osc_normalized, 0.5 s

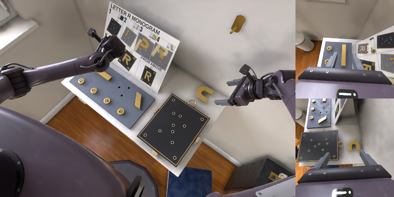R 580 -291 198, 13 55 -83, 97 -22 0, 96. L 542 277 197, 18 63 -75, 96 -28 0, 46. Base. Camera 125 -172 906, 39 20 -90, 41 -91 -2

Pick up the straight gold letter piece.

[0.001, -0.001, -0.272, 0.000, 0.000, 0.000, -0.75, 0.001, 0.003, -0.275, 0.000, 0.000, 0.000, 0.16, 0.000, 0.000, 0.000]
